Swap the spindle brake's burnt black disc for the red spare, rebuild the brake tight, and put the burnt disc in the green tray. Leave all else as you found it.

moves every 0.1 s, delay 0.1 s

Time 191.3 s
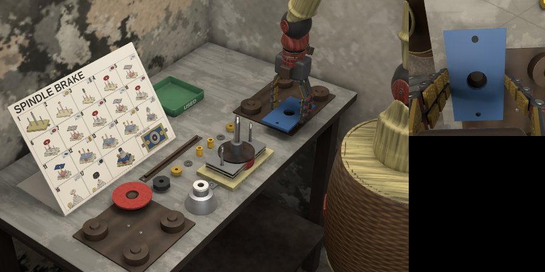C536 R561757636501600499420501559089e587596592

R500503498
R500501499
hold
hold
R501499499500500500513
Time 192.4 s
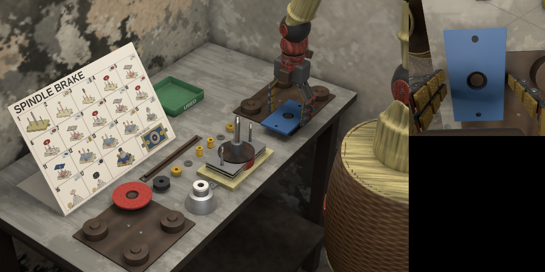C536 R561759635501600499420501559103e586597593

hold
R500498499
hold
R500498498
R500498498
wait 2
R500493499
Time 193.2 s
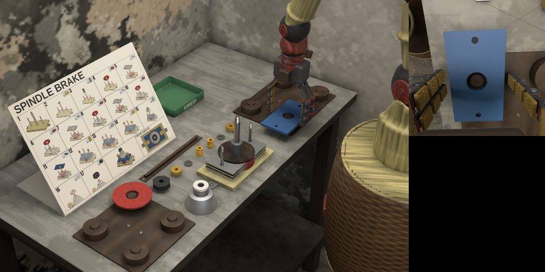C536 R560759635501600499420501559103e586597593

R499488497501500500509
R492485489
R484485479500500500500
R475487471
R470490465
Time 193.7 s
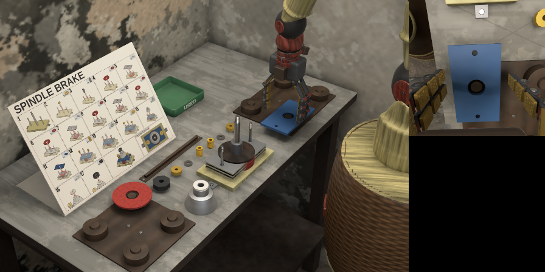C536 R556753630501600500420500560103e585593587

R467491461
R465491459
R465491458
R465492458
R464492458
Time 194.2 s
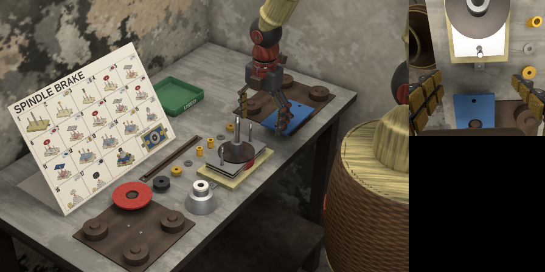C536 R538749608502600501420501560112e578590574

R465493459
R469496464
R475501471
R485505483
R494508493
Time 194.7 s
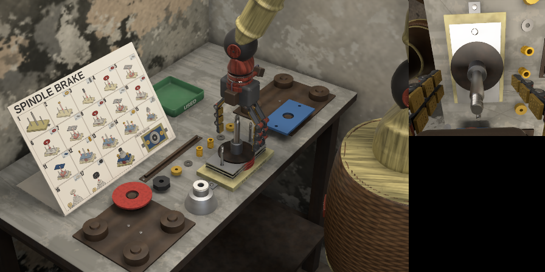C536 R522748590501600501420500559112e571589564

R499506498
R500501500499501501500
hold
hold
hold
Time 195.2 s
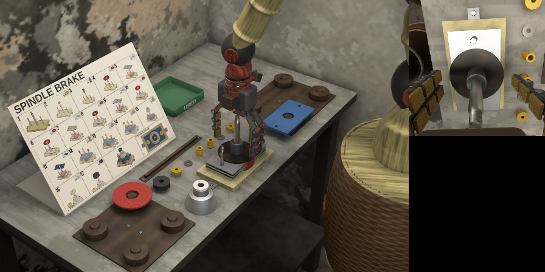C536 R521750589501600500420501560112e569591564

hold
hold
R502499501
hold
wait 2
R501504499
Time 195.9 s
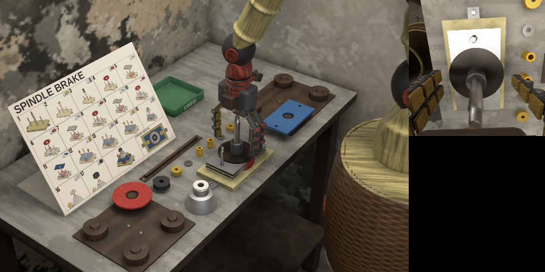C536 R521750589501600500420501560112e569591564

R501509499
R501512499
R501511500
R501506500
R501501499
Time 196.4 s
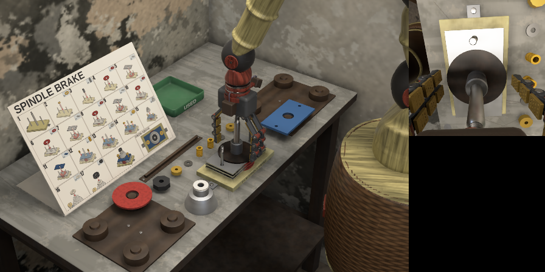C536 R521755589501600500420501560112e566594566

hold
R502498499500500500470
R501498500
hold
hold
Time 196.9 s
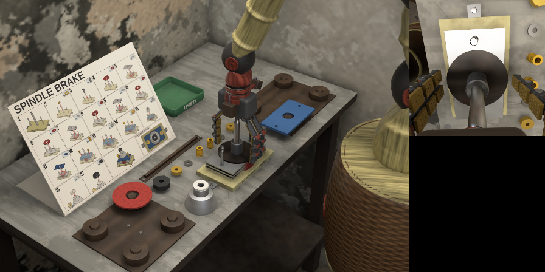C536 R521756589501600500420501560112e566594566

hold
hold
hold
hold
hold
